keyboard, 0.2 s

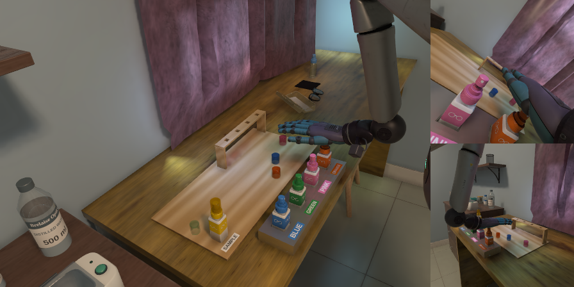R 212 566 791, -37 89 27, -72 -46 52, 30, tips 56 103 74, 27 144 97, 4 153 102, -17 145 97, -40 123 85. Base. Camera 635, -5 54 84, 100 9 0

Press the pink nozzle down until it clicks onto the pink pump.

> r7 s1
